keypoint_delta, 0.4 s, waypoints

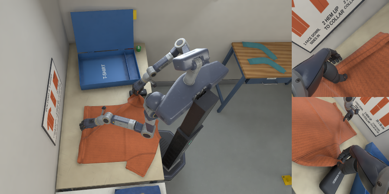R 92 1593 1044, 1 100 0, -87 0 -50, 0, tips 17 46 121, 22 62 125, 4 60 125, -12 57 122, -27 59 109. L -292 1637 744, -26 97 -3, 97 26 2, 52, tips 15 -13 125, 21 -80 125, 4 -80 125, -12 -81 122, -28 -83 109. Base. Camera 2462, 8 84 53, 100 -10 0

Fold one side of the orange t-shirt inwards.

R500500500496500498504500503t501518491i499484494m501494498r500501500l500500500 L485500498499501501499501501t500499500i500500500m500500500r500500500l500500500 B500500500
